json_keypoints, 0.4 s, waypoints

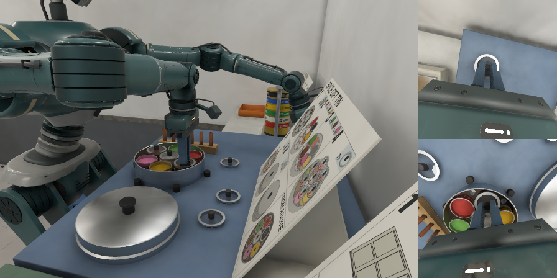R 360 -26 64, -1 0 -100, 1 -100 0, 14. L 705 308 27, 41 -1 -91, -1 -100 0, 12. Base. Camera 586 -636 365, -24 90 -36, 97 26 0
{"right": {"points": [361.2, -25.4, 183.7, 360.3, -8.8, 63.6, 360.6, -42.7, 63.7]}, "left": {"points": [656.5, 308.5, 136.2, 705.2, 291.4, 26.6, 705.6, 323.8, 26.5]}, "base": [0.0, 0.0, 0.000]}

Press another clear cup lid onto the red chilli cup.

{"right": {"points": [361.4, -25.0, 187.7, 360.0, -1.8, 67.6, 360.5, -49.3, 67.8]}, "left": {"points": [656.1, 308.3, 137.8, 704.6, 297.1, 28.1, 704.9, 317.6, 28.0]}, "base": [0.0, -0.1, 0.000]}
